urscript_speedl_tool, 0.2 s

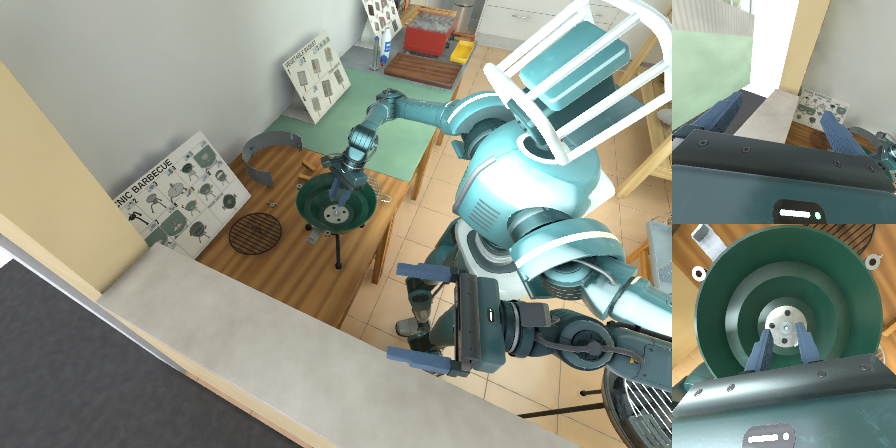R 5 723 674, -31 94 -15, -58 -6 81, 33. L 88 411 181, -97 7 21, 21 -1 98, 110. Base. Camera 941, 0 78 62, 100 0 0

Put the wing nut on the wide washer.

speedl(in_tool([0.000, 0.000, 0.000, 0.00, 0.00, 0.00]), a=5) # right
rq_move(179) # right
speedl(in_tool([0.000, 0.000, 0.000, 0.00, 0.00, 0.00]), a=5) # left
rq_move(0) # left
set_base([0.013, -0.104, 0.27])
